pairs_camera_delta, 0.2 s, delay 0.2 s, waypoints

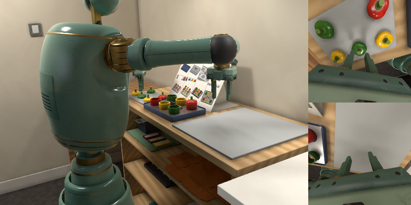R 277 -25 1171, 5 96 27, 81 12 -57, 51. L -75 -85 1683, 5 96 27, -14 28 -95, 31. Base. Camera 1244, -6 -96 -27

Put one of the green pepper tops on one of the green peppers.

R: position x=+0 y=+0 z=+1 rotation rx=+0.3 ry=+0.0 rz=-0.2 | L: position x=+1 y=+23 z=+7 rotation rx=+0.1 ry=-0.9 rz=-0.1 grip=-23 | base forward=+0 left=-1 turn_left=+0.0
